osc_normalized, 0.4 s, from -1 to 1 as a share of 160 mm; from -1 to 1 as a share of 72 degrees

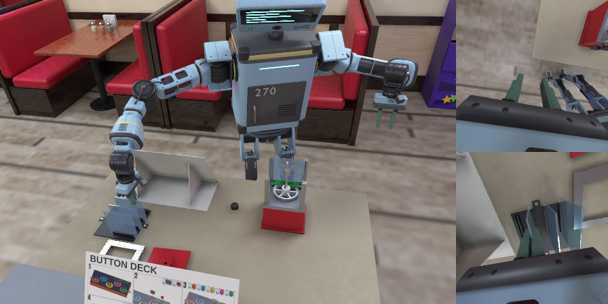R 382 -662 121, -2 1 -100, 93 -37 -2, 2. L 376 366 345, 15 -7 -99, -42 -91 0, 36. Base. Camera 1439 -381 1074, -81 9 -58, 14 99 -5

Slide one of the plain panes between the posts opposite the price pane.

[0.003, 0.002, 0.056, 0.000, 0.000, 0.000, 1.00, 0.000, 0.000, 0.000, 0.000, 0.000, 0.000, 0.35, 0.000, 0.000, 0.000]
